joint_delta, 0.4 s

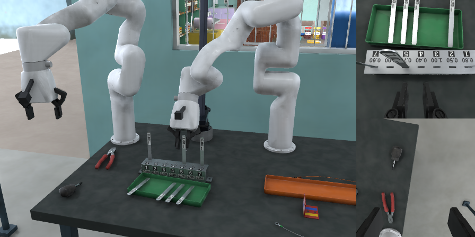R joints -51 -16 27 129 12 65 -32, 440 -467 246, 4 5 -100, 4 -100 -5, 89. L joints 10 0 55 145 -59 31 110, 290 -37 102, 52 -6 -85, -12 -99 0, 22. Camera 1463 156 636, -92 -16 -35, -17 99 -2

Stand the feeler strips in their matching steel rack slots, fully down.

R500499500501500499500500 L470554464491392488534500
